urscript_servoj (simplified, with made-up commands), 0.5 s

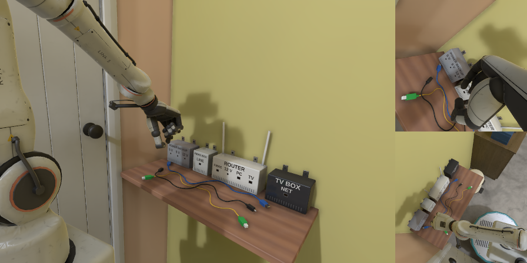R joints -6 -8 130 -39 19 15, 577 23 968, 13 -24 -96, 98 18 9, 14, tips 24 42 155, 24 92 157, 9 62 106, -14 57 94, -30 56 85. Torso joints 453. Base. Camera -111 -432 1228, 88 41 -23, 44 -90 5
servoj([-0.1099, -0.1408, 2.2758, -0.6733, 0.3337, 0.2676])
rq_move(229)
set_thumb([0.024, 0.042, 0.155])
set_index([0.024, 0.092, 0.157])
set_middle([0.009, 0.062, 0.106])
set_ring([-0.014, 0.057, 0.094])
set_little([-0.030, 0.056, 0.085])
set_torso([0.453])
set_base([0.000, 0.000, 0.0000])

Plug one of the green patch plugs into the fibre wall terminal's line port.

servoj([-0.1031, -0.1220, 2.3738, -0.8152, 0.0611, 0.5351])
set_middle([0.009, 0.062, 0.105])
set_little([-0.030, 0.056, 0.084])
set_base([0.000, 0.000, 0.0002])
